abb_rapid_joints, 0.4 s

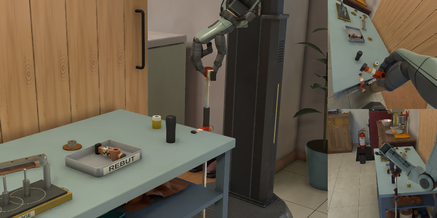R joints -39 8 102 -38 -105 75, 509 192 201, 0 0 -100, 67 -75 0, 16, tips 19 37 148, 30 71 149, 9 72 149, -14 52 67. Torso joints 829. Camera 1701 1033 482, -73 -63 -28, -65 76 1
MoveAbsJ [-39.2,8.4,102.1,-38.4,-104.9,75.2], vmax, fine, tool0;
g_MoveTo 16.1;
Set_thumb [18.8,36.7,148.2];
Set_index [30.0,71.3,149.0];
Set_middle [8.7,72.4,149.4];
Set_ring [-13.7,52.0,67.0];
Set_torso [829.2];

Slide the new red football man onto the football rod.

MoveAbsJ [-39.4,11.6,91.9,-38.2,-107.7,90.7], vmax, fine, tool0;
g_MoveTo 0.9;
Set_thumb [21.8,55.7,142.2];
Set_index [29.0,64.3,147.0];
Set_middle [7.7,60.4,144.4];
Set_ring [-13.7,52.0,66.9];
